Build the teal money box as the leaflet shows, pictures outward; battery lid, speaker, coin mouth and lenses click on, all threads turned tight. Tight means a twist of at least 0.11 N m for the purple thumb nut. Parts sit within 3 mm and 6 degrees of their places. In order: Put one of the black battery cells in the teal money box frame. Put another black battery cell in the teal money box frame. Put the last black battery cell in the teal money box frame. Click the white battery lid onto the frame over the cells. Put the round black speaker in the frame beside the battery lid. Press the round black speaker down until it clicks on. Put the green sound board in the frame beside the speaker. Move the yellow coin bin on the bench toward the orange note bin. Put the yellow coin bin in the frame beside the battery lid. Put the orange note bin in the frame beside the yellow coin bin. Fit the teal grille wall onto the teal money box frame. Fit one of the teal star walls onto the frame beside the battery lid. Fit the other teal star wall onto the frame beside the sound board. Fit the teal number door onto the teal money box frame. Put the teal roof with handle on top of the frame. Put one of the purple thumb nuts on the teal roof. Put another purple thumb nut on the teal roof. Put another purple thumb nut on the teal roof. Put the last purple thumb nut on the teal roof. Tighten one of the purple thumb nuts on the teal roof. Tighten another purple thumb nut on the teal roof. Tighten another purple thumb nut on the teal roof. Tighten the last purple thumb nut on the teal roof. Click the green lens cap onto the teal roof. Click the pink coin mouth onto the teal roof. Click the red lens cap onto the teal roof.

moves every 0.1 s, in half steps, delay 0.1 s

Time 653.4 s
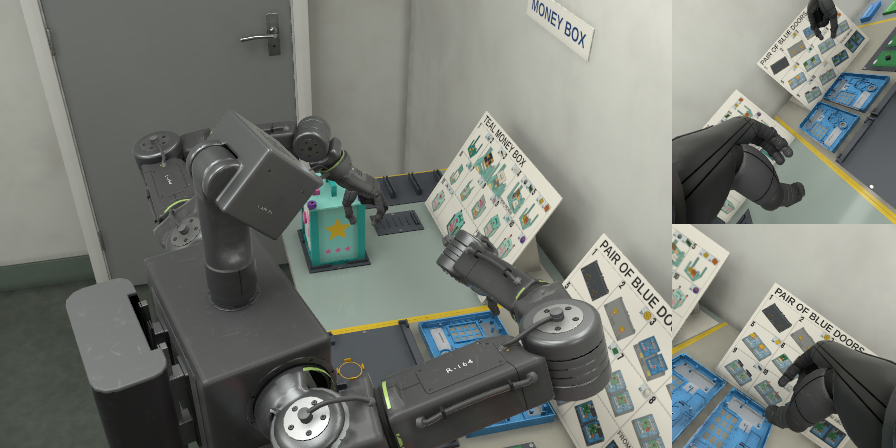C536 R573714483503598517597494522014t512521604i513558605m505537562r492534555l482533550e563654397 L509707547501600500400501502030t513482604i520440605m505440605r492466556l482467550e411674549

R592500401493502500500
R594500400493500500500
R594498400493500500500
R594498400493502500500e496508415
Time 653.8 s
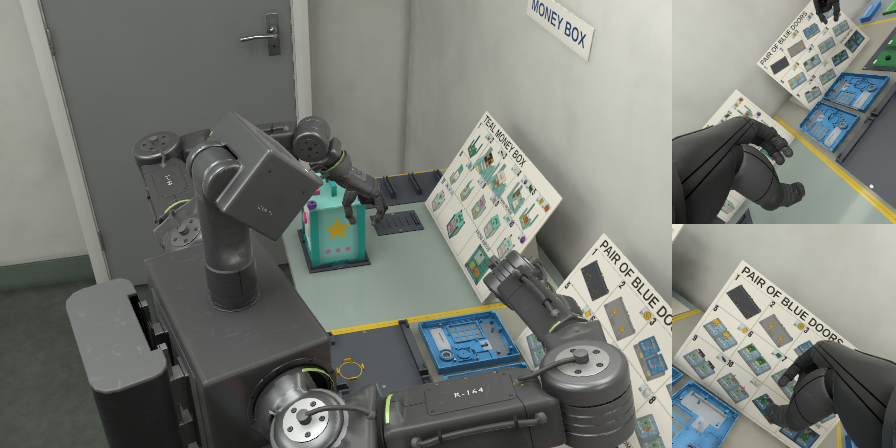C536 R589714467502599513597495522013t513521604i513557605m505537562r492534555l482533550e564655381 L509707547501600500400501502030t513482604i520440605m505440605r492466556l482467550e411674549

R594498400493502500500e492506422
R594500400494502502500e490506429
R594500400494500502500
R592500401493500500500
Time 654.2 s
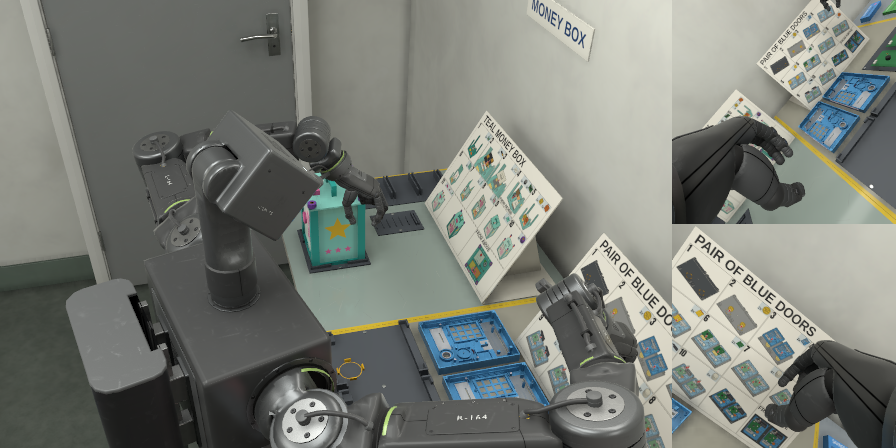C536 R605714450501600510598497522013t513521604i513557605m505537562r492534555l482533550e563656368 L509707547501600500400501502030t513482604i520440605m505440605r492466556l482467550e411674549

R592498401493500500500
R593500399493502500500
R594500400493502500500e492512467
R594500400e494508477
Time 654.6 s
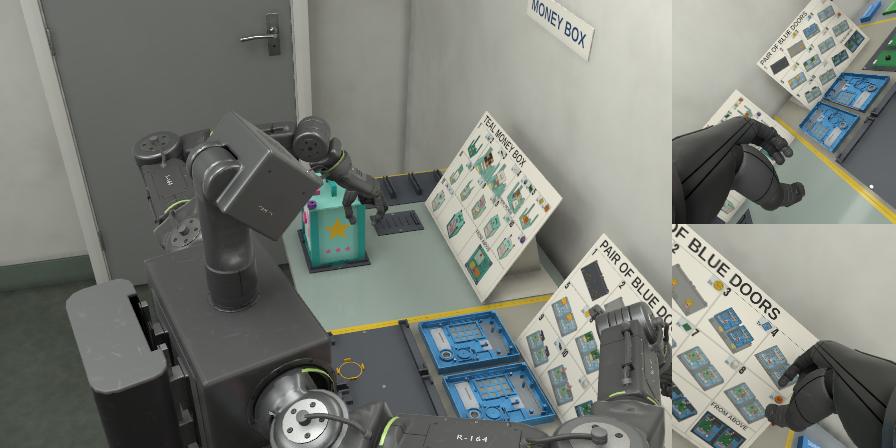C536 R621714434500600506598498521013t513521604i513557605m505537562r492534555l482533550e561659360 L509707546501600500400501502030t513482604i520440605m505440605r492466556l482467550e411674549

R592506401494500499500
R589516404494500499500
R582542411493502500500
R573566422
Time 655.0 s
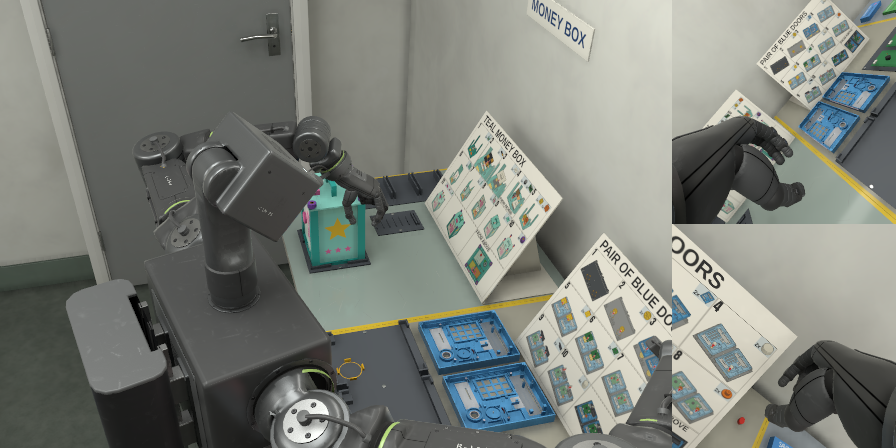C536 R636717418500600502598500521013t513521604i513557605m505537562r492534555l482533550e561662358 L509707546501600500400501502030t513482604i520440605m505440605r492466556l482467550e411674549

R555594442
R536614460497500500500e516552526
R520628479e513556530
R508632490e511556534
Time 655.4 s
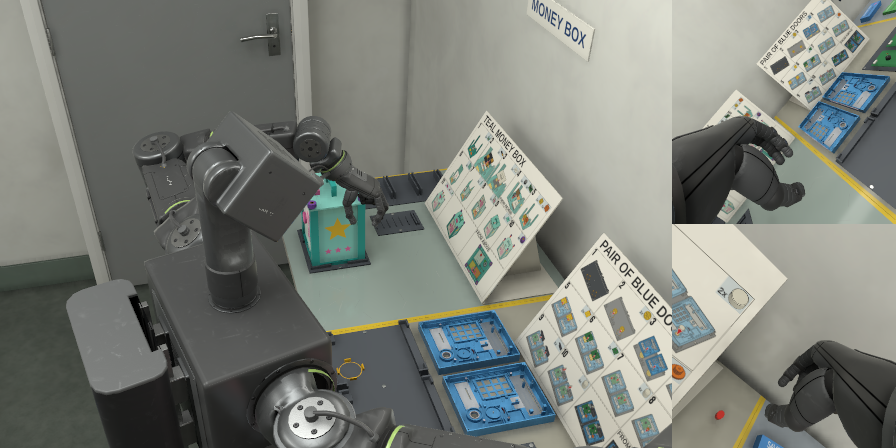C536 R644734409499600501598501521013t513521604i513557605m505537562r492534555l482533550e563670361 L509707546500600500400500502030t513482604i520440605m505440605r492466556l482467550e411674549

R499632498
R496628501
R494608502
R496582501
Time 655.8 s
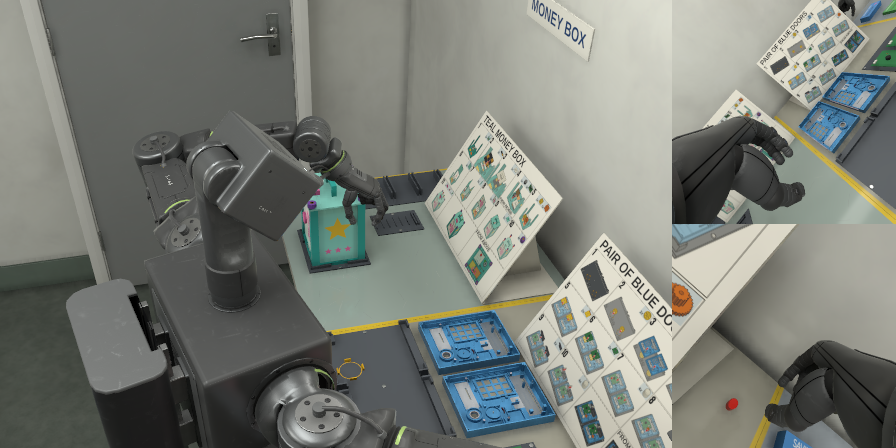C536 R644756409499600500598501521013t513521604i513557605m505537562r492534555l482533550e564680366 L509707546500600500400500502030t513482604i520440605m505440605r492466556l482467550e411674549

R497548500
R497522500
hold
hold
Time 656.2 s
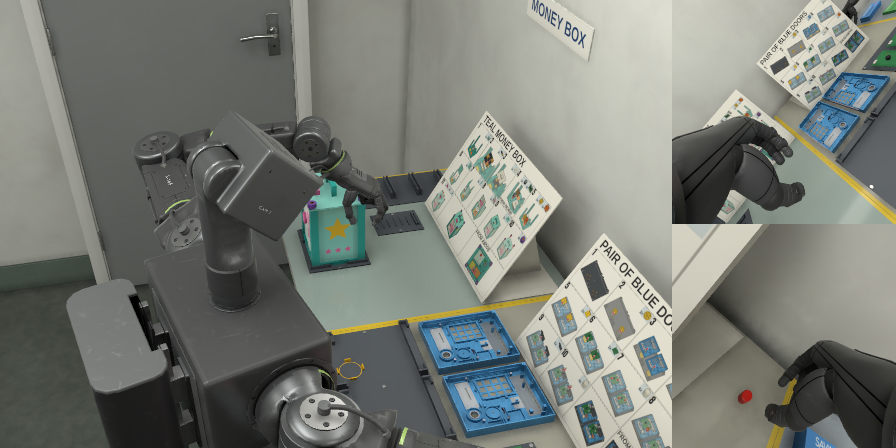C536 R644762409500600500598500521013t513521604i513557605m505537562r492534555l482533550e564684368 L509707546500600500400500502030t513482604i520440605m505440605r492466556l482467550e411674549

hold
hold
hold
R496498501
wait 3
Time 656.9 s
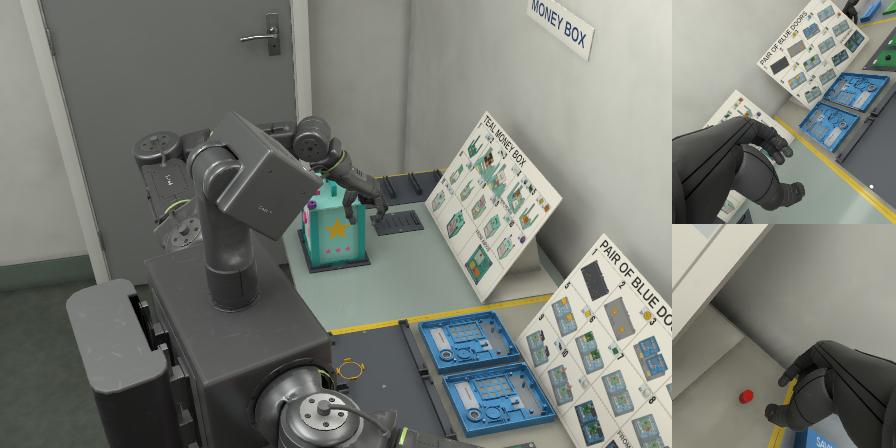C536 R644762410500600500598500521013t513521604i513557605m505537562r492534555l482533550e564684368 L509707546500600500400500502030t513482604i520440605m505440605r492466556l482467550e411674549

R492510513
R486522525499500498500
R483530529
R486534525
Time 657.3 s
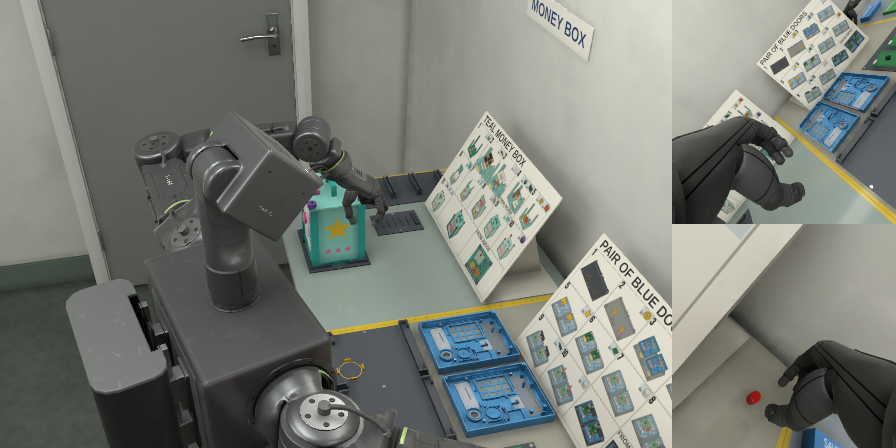C536 R643765412500600500598500521013t513521604i513557605m505537562r492534555l482533550e565685370 L509707546500600500400500502030t513482604i520440605m505440605r492466556l482467550e411674549

R489532515
R493530507e500516522
R496522501
hold
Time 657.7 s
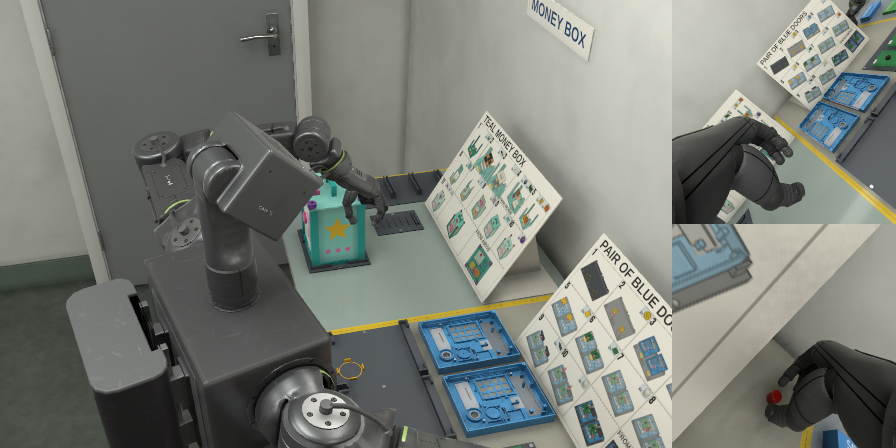C536 R642770415500600500598500521013t513521604i513557605m505537562r492534555l482533550e565688373 L509707546500600500400500502030t513482604i520440605m505440605r492466556l482467550e411674549

hold
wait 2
Rt500504500i500495500
hold
Rt500504500i500495500
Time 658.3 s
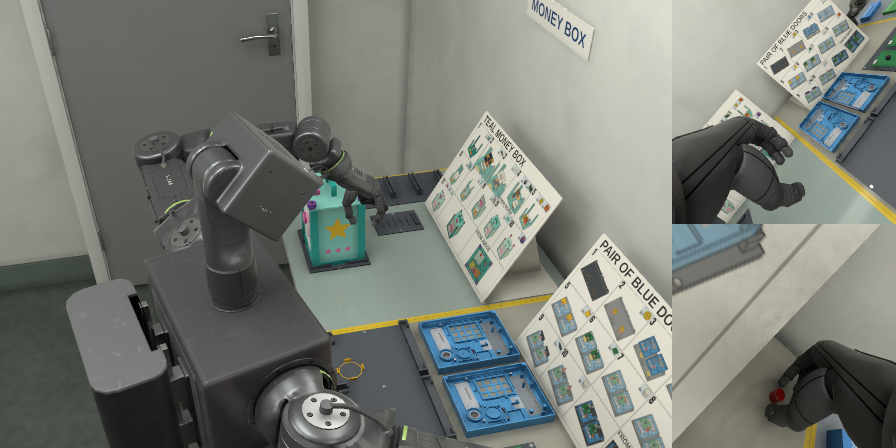C536 R642771414500600500598500521011t513523604i513556605m505537562r492534555l482533550e565688374 L509707546500600500400500502030t513482604i520440605m505440605r492466556l482467550e411674549

Rt500504500i500495500
Rt500504500i500495500
Rt500504500i500495500
Rt500501500i500498500
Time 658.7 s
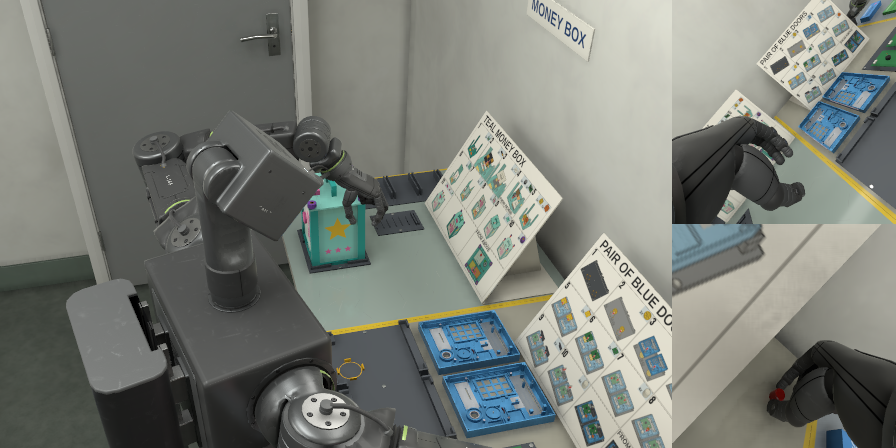C536 R642770415500600500598500521004t513527605i513551606m505537562r492534555l482533550e565688374 L509707546500600500400500502030t513482604i520440605m505440605r492466556l482467550e411674549

Rt500505499i501494498
Rt501509497i502490496m500500497r500500498l500500498
Rt501512496i502488495l501500498
Rr500500497
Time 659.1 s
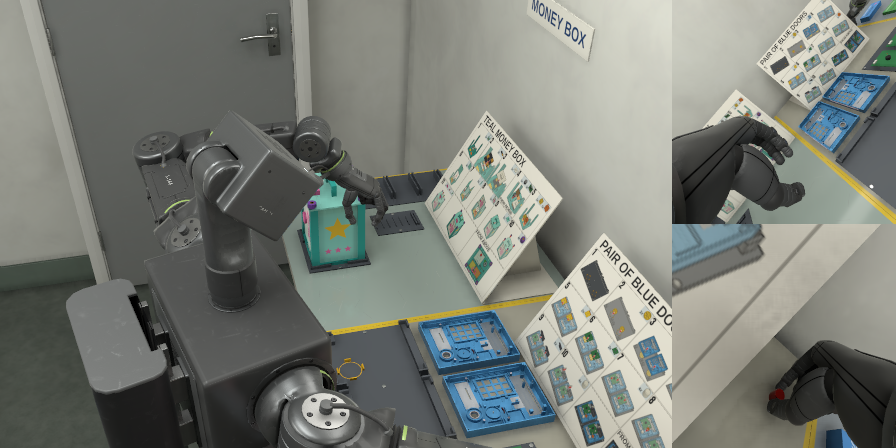C536 R642771414500600500598500521003t513527605i513549605m505537561r492534554l482533549e565688374 L509707546500600500400500502030t513482604i520440605m505440605r492466556l482467550e411674549

Rt501513496i502488496m500500497l501500498
Rr500500498
Rm500500497r500500498l500500498
hold
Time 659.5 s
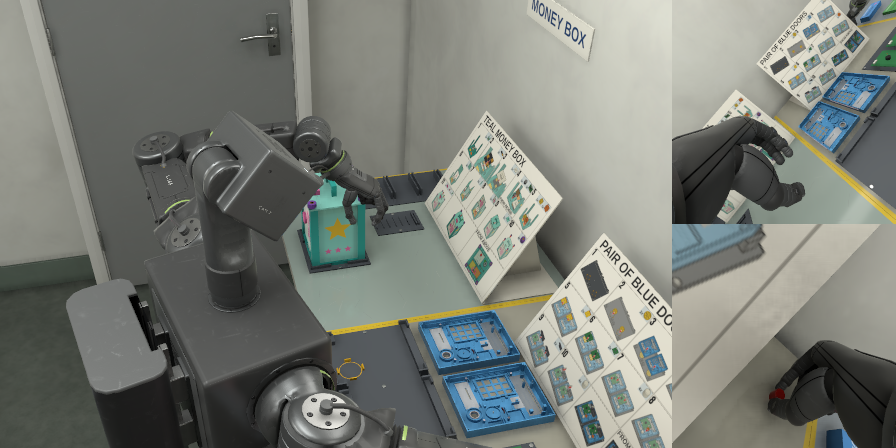C536 R642771414500600500598500521002t512528604i514549605m506537558r492534552l483533547e565688374 L509707546500600500400500502030t513482604i520440605m505440605r492466556l482467550e411674549

Rt502513496m500500497r500500498l500500498
R497494500
R497476500m500500498r500500498l500501498
R499452498
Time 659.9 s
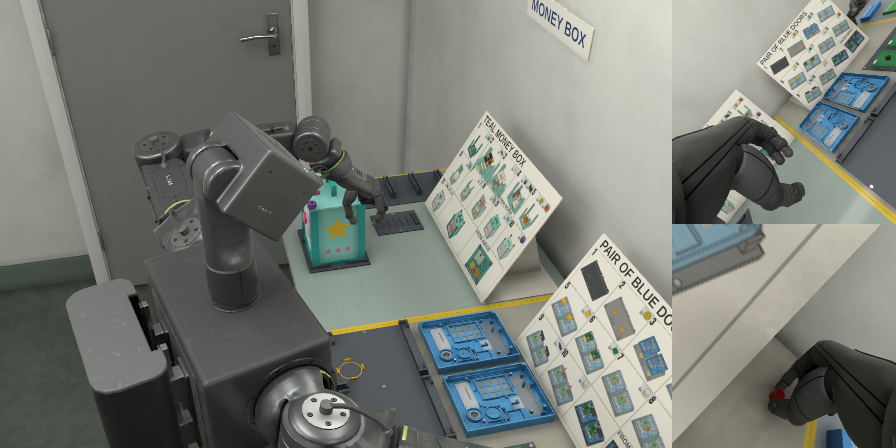C536 R642770415500600500598500521002t512528604i514549605m506537555r492533550l482533545e565687373 L509707546500600500400500502030t513482604i520440605m505440605r492466556l482467550e411674549

R499420498m500501498r500501498
R498392497
R496372498e497428461
R496362498e494430463
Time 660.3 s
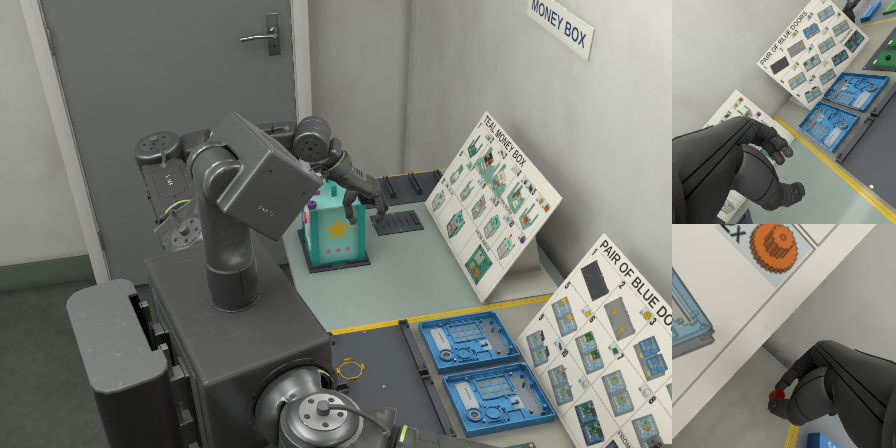C536 R642757414501600500598499521003t512528604i514549605m506538553r492534548l482534544e565679367 L509707546500600500400500502030t513482604i520440605m505440605r492466556l482467550e411674549

R497358500e491428470
R497358500
R496358501
R492358506
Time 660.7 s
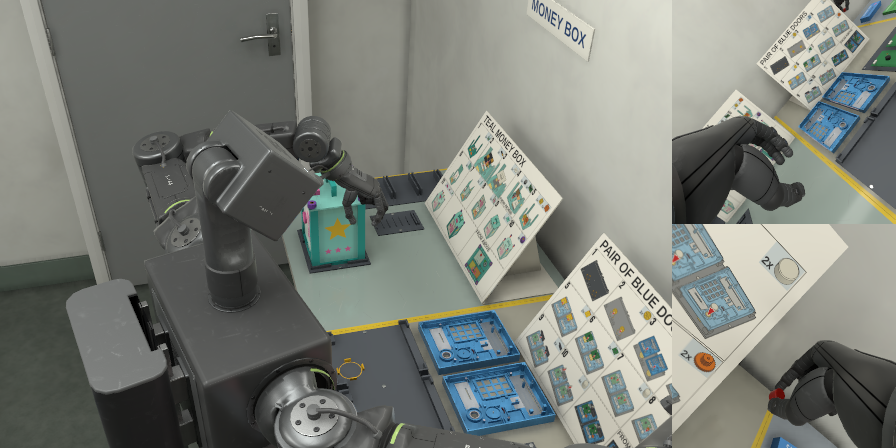C536 R642734415501600500598499521003t512528604i514549605m506538553r492534548l482534544e563667362 L509707546500600500400500502030t513482604i520440605m505440605r492466556l482467550e411674549

R480364517500494500500
R464374535500490500500e489446495
R442400557500484500500
R425428577500478500500t503513496r499501499l500501499
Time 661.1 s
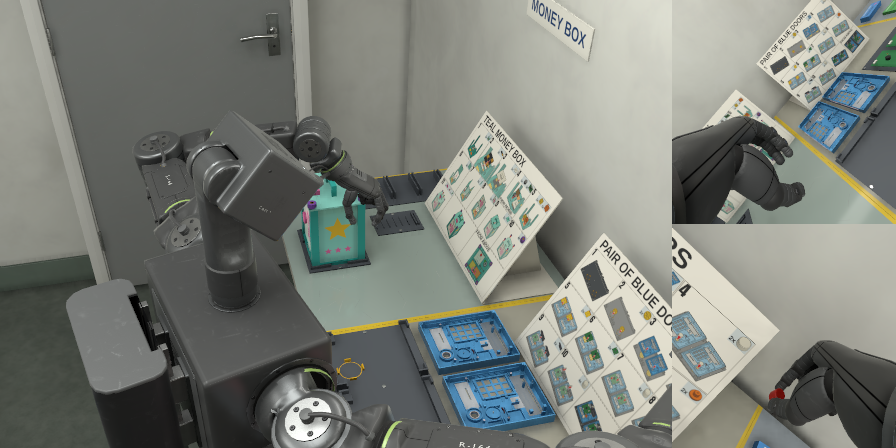C536 R638712418501600500597499524003t512528604i514549605m506538553r492534548l482534544e561659359 L509707546500600500400500502030t513482604i520440605m505440605r492466556l482467550e411674549

R412460591498474501500
R406484600500472503500e502480520
R404500604501472502500e505484528
R401508603501472502500e507486534
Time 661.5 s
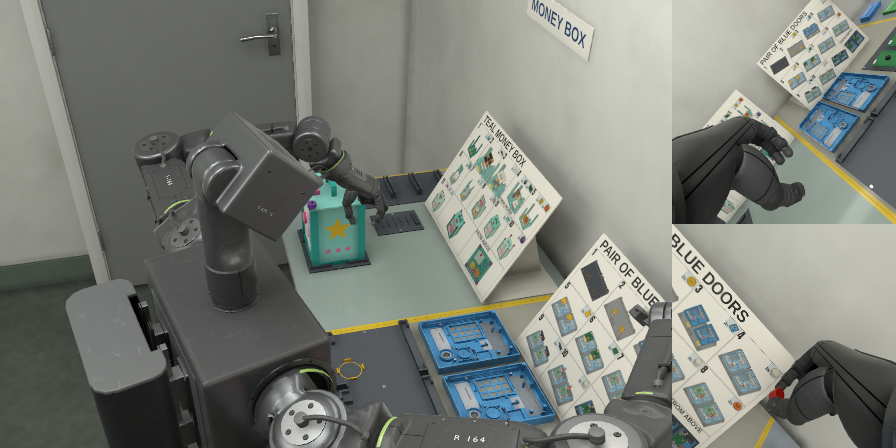C536 R624705434501600499593500538003t514528604i514549605m506538553r491535547l482535543e561655362 L509707546500600500400500502030t513482604i520440605m505440605r492466556l482467550e411674549

R401510603501472502500e509490540
R401510603501472502500e510494546
R401510603501472502500e511492554
R403510602501472502500e510492564
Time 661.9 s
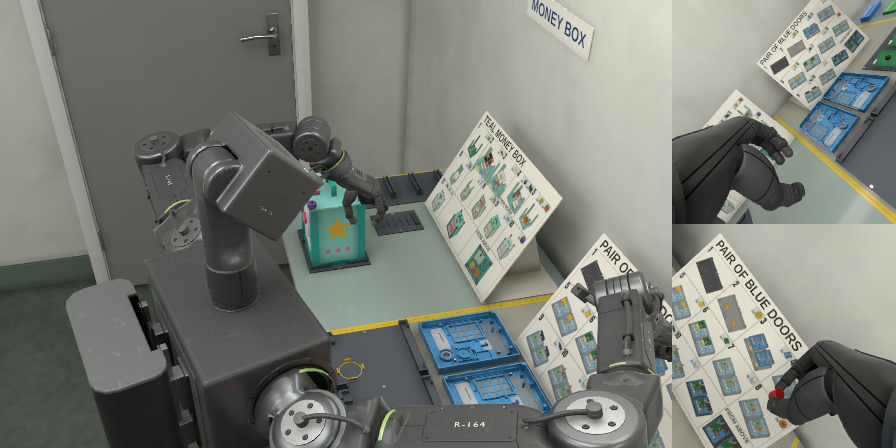C536 R608706451501600500585500552003t514528604i514549605m506538553r491535547l482535543e562653369 L509707546500600500400500502030t513482604i520440605m505440605r492466556l482467550e411674549

R402508600500470500500e509494565
R402508600500470500500e506494571
R402508600501472502500e505496577
R402510600501472502500e501496582
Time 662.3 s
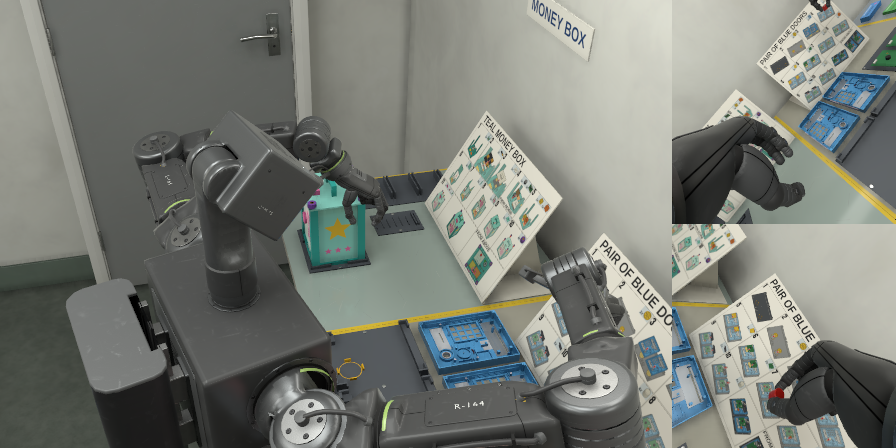C536 R592708469501600499575500566003t514528604i514549605m506538553r491535547l482535543e564652381 L509707547500600500400500502030t513482604i520440605m505440605r492466556l482467550e411674549

R403510602501472502500e499500586
R403510602502472499500e494500589
R403508602502472499500e491504592
R402508600503472500500e486506595
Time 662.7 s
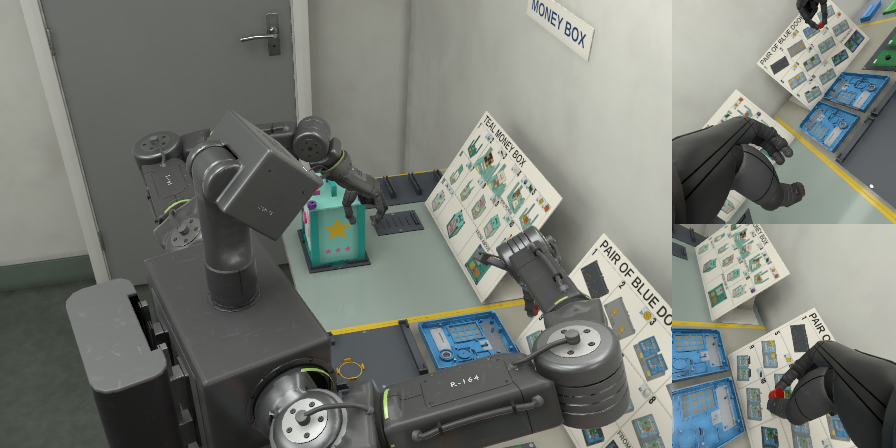C536 R576710486501600499564500577003t514528604i514549605m506538553r491535547l482535543e563651396 L509707547500600500400500502030t513482604i520440605m505440605r492466556l482467550e411674549

R402508600501472502500e480508594
R403508599501472502500e476512598
R403510599500472500500e469516599
R403508599503472500500e464518598
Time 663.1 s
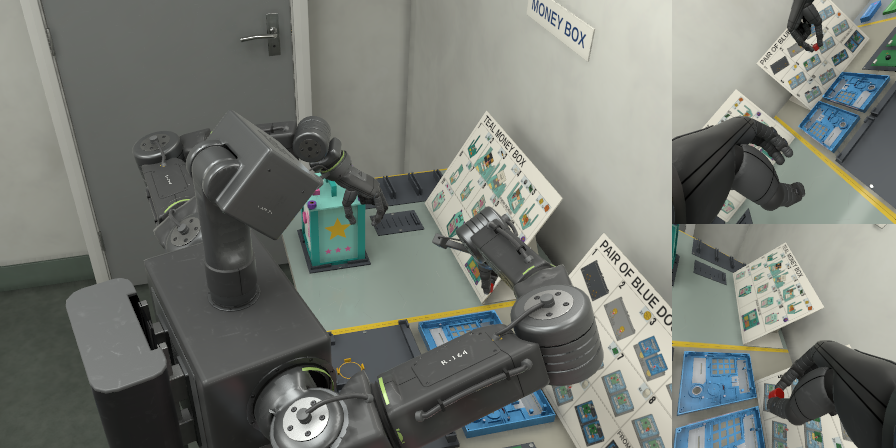C536 R560711504500600499551500586003t514528604i514549605m506538553r491535547l482535543e559653412 L509707547500600500400500502030t513482604i520440605m505440605r492466556l482467550e411673549

R405508598503472500500e458522597
R407508594503474500500e458536593
R421506579502478499500e463546577
R441504558502482499500e472548558
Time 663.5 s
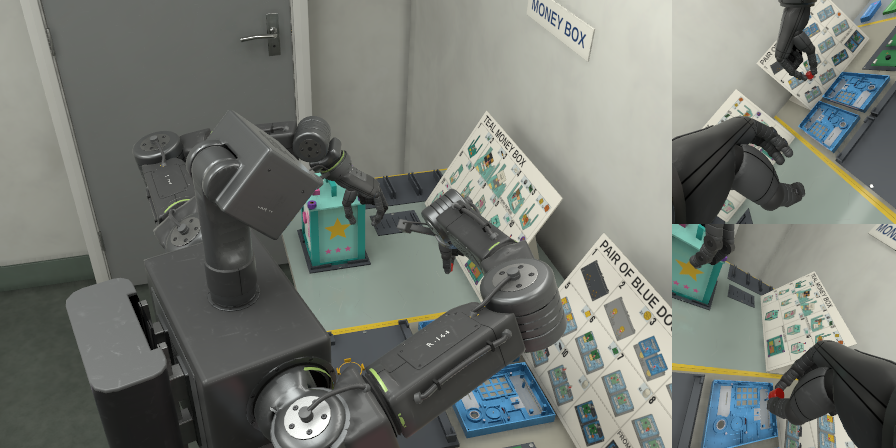C536 R545713520500600500537500593003t514528604i514549605m506538553r491535547l482535543e552657427 L509707547500600500400500502030t513482604i520440605m505440605r492466556l482467550e411674549

R465502534
hold
hold
hold
